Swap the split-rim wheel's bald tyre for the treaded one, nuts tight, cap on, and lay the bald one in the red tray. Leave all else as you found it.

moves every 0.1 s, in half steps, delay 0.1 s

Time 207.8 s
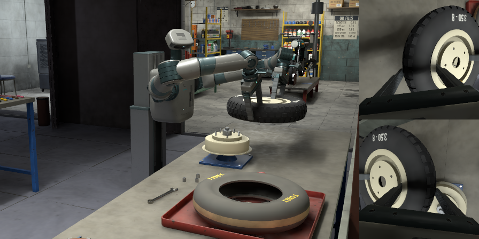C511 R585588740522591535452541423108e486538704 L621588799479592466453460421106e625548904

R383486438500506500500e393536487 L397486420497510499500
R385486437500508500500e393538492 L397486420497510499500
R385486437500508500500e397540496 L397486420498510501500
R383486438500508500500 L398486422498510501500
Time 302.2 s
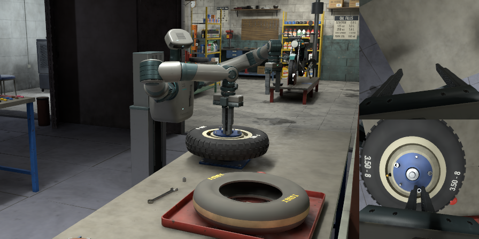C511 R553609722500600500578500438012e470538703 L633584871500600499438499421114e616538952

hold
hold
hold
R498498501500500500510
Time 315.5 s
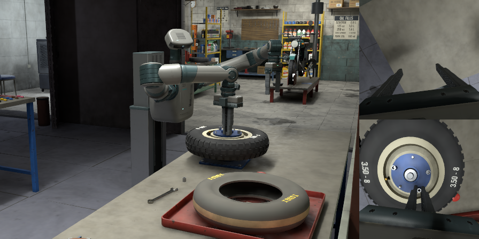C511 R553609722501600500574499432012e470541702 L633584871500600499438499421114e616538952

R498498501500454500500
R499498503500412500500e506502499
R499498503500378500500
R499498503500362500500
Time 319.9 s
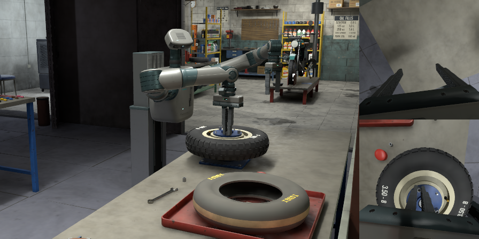C511 R553609722500600500423500563012e470547701 L633584871500600499438499421114e616538952

R499498503500640500500
R499498503500640500500e505492502
R499498503502640499500
R499498503502636499500e502486504
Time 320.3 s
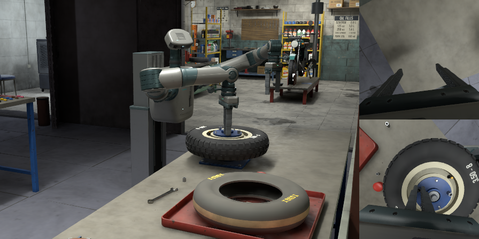C511 R553609722500600500488500599012e470546701 L633584871500600499438499421114e616538952

R499498503502622499500
R499498503500604500500
R499498503500586500500
R499498503500568500500
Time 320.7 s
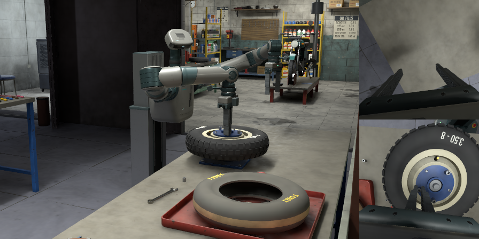C511 R553609722500600500553500585012e470544702 L633584871500600499438499421114e616538952

R499498503500546500500
hold
hold
hold
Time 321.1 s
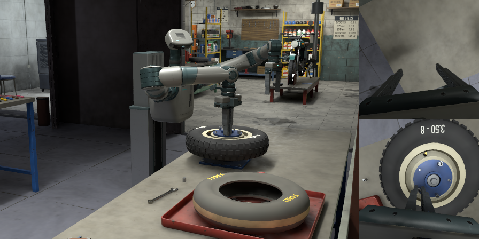C511 R553609722500600500576500566012e470544702 L633584871500600499438499421114e616538952

hold
hold
R499498503500504500510
hold
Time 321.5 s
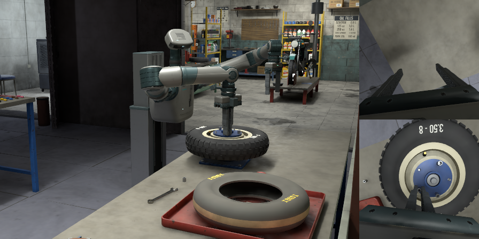C511 R553609722500600500576500564012e470544702 L633584871500600499438499421114e616538952

hold
hold
R498492501
R498480501
R499466498499496498500
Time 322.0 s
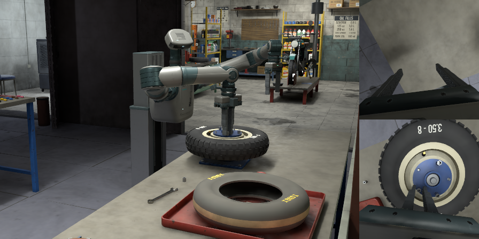C511 R553609722500600500577500563022e470544702 L633584871500600499438499421114e616538952

R500452496499488498500
R503452480500476500500e505482504
R508462458500466500500e506486504
R513476437500458500500
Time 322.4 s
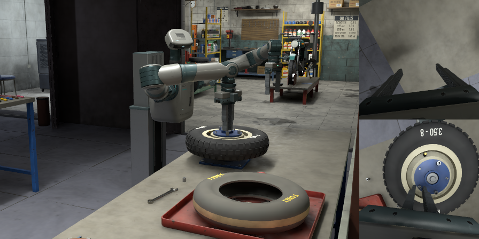C511 R553603721501600500574500567022e470542702 L633584871500600499438499421114e616538952

R515488423500452500500
R516494416500450500500
R516498413500450500500
R517498415497450499504
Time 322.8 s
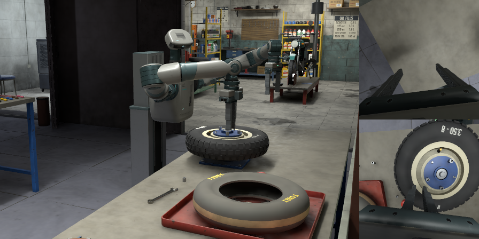C511 R555601712500600501558499581022e471542702 L633584871500600499438499421114e616538952

R517498415497450499500
R517496415497450499500
R516498413497450499500
R516498413497450499500e530496502
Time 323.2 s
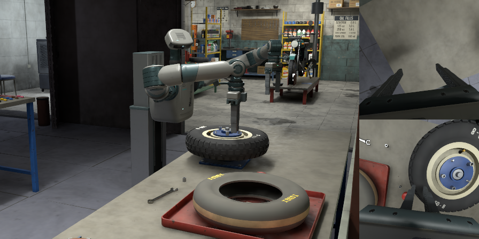C511 R559601696500600501531499595026e474543702 L633584871500600499438499421114e616538952

R517500415497450499500
R518504417497450499500
R516514418498450501500
R515528423498450501500
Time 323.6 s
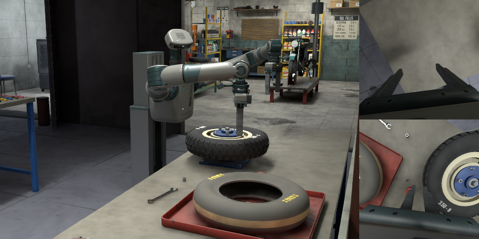C511 R561601682500600500504499600026e478543702 L633584871500600499438499421114e616538952

R513544433498450501500
R510560445499450498500
R508570458499450498500
R505578470499450498500
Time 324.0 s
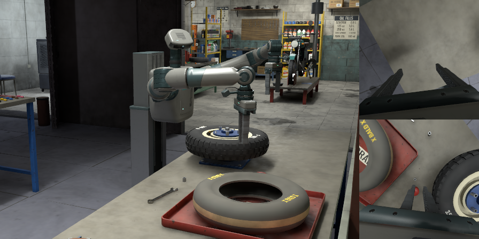C511 R564607671500600501477499597026e484546702 L633584871500600499438499421114e616538952

R504582482497450499500
R502584490497452499500
R501582497497452499500e509530495
R498576501499452498500e509526495
